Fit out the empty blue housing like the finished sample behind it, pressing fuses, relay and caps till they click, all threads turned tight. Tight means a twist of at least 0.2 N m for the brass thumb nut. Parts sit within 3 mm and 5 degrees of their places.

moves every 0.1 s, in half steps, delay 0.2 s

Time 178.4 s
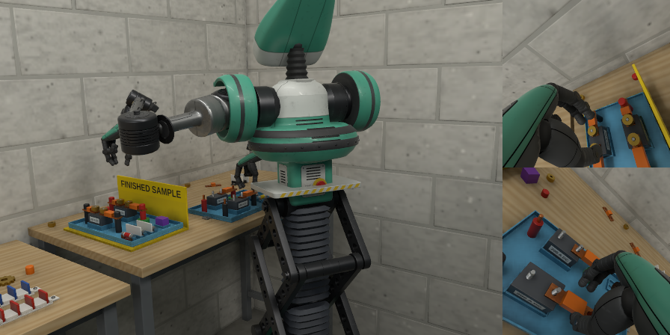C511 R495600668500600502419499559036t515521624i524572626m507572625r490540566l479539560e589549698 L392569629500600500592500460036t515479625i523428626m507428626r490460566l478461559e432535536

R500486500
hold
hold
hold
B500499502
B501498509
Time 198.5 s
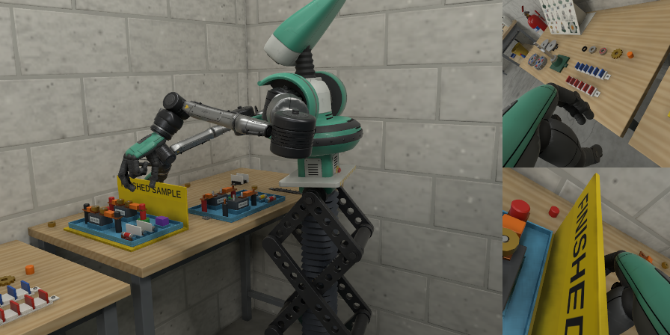C511 R409615659500600499444501583050t515514624i523579625m506579625r490540566l479539560e493545684 L429569545500600500592500538036t515479625i523428626m507428626r490460566l478461559e523535509

R500510500
R500510500
R500508500
hold
hold
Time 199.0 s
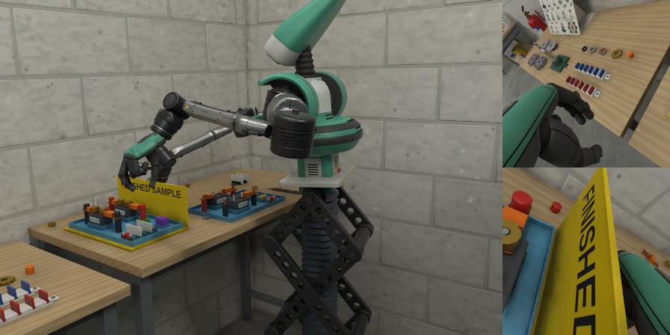C511 R409618659500600499444501583050t515514624i523579625m506579625r490540566l479539560e494547683 L429569545500600500592500538036t515479625i523428626m507428626r490460566l478461559e523535509

Rt500501500
Rt500505500i500495500m500495500
hold
Rt500505500i500495500m500495500
Rt500504500i500496500m501495500
Ri500496500m501495500
Rt500503500i500496500m500495500
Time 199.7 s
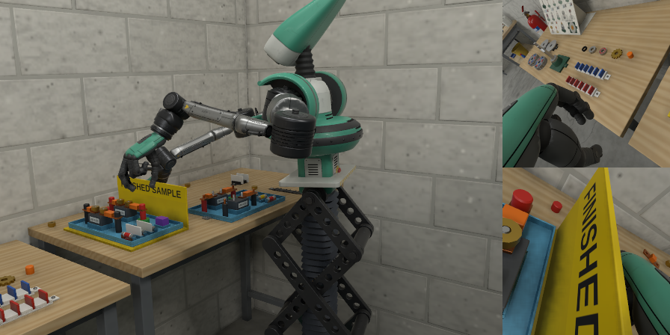C511 R409618659500600499444501583038t515520624i523573625m506573625r490540566l479539560e494547683 L429569545500600500592500538036t515479625i523428626m507428626r490460566l478461559e523535509

Rt500504500i500496500m500495500
Rt500499500i500496500m499500500
Rt500504499i500499500m500498499
Rt500513498i500496499m500494498r500501498l500500498
Rt501521495i499492498m500491497r500500497
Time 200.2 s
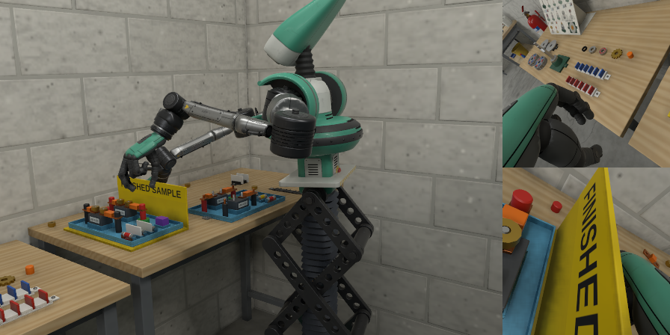C511 R409618659500600499444501583034t515520625i524569625m506570626r490540566l479539560e494547683 L429569545500600500592500538036t515479625i523428626m507428626r490460566l478461559e523535509

Rt502522494i499490497m499490496r500500497l501500497
Rt502522494i499489497m499488496r500500497
Rr500500497l501501497
Rr500500497
Rr500500497l500500498
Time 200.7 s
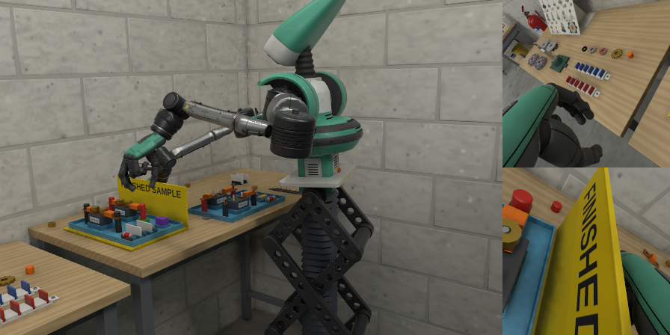C511 R409619659500600499444501583031t515523624i524569625m506569625r490540561l479539556e494547683 L429569545500600500592500538036t515479625i523428626m507428626r490460566l478461559e523535509

Rr500501497l500500498
hold
R500486500
R502464499r499501498l500501498
R500438500
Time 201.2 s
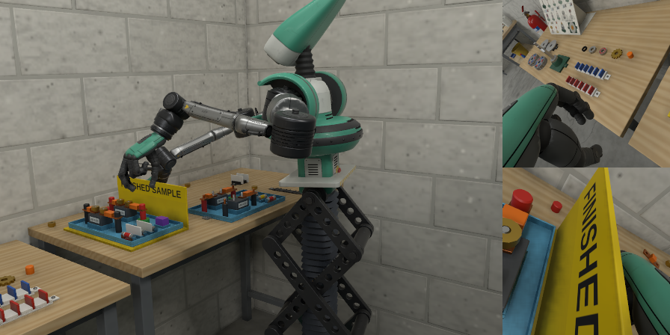C511 R409618659500600499444501583031t515523624i524569625m506569625r491541558l479540553e494546683 L429569545500600500592500538036t515479625i523428626m507428626r490460566l478461559e523535509

R501416502e492468529
R520416511500508500500r500502499l500501499
R548434528500522500500
R571464542500532500500
R583488550499536498500
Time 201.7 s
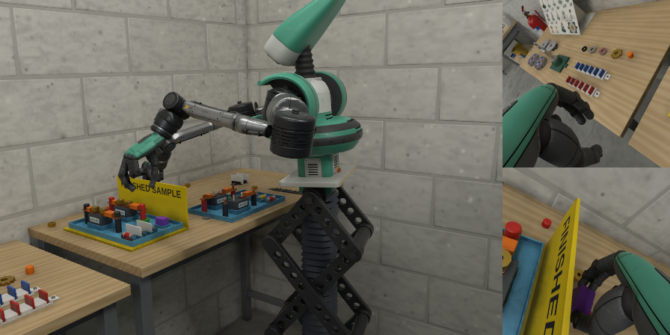C511 R412601660499600499447500585031t515523624i524569625m506569625r490543556l478541551e493539694 L429569545500600500592500538036t515479625i523428626m507428626r490460566l478461559e523535509

R587502553501538497500
R589506554501540497500e520494563
R589506552499540498500e519472561
R589504554499540498500e520460559
R591504553501540497500e519452551
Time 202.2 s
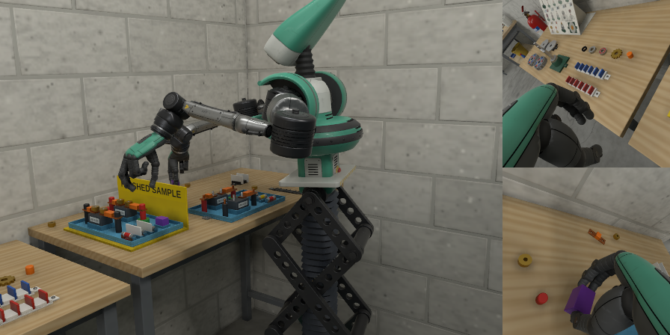C511 R436598674498600499481500598031t515523624i524569625m506569625r490543556l478542551e498536713 L429569545500600500592500538036t515479625i523428626m507428626r490460566l478461559e523535509

R591506553500542496500e522448547
R589506554498542496500e525446546
R589504554499540498500e528442541
R589506554499540498500e531446539
R589504554499540498500e538470545
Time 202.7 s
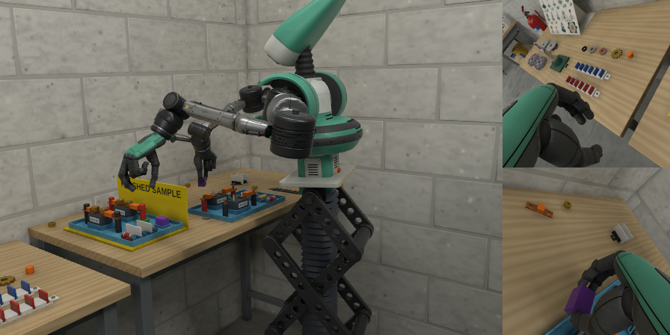C511 R457599687498600499513501599031t515523624i524569625m506569625r490543556l478542551e504523726 L429569545500600500592500538036t515479625i523428626m507428626r490460566l478461559e523535509

R589510554498542496500e545494551
R591516553498542496500
R583530550501538497500
R575548545501532497500
R557550533499524498500
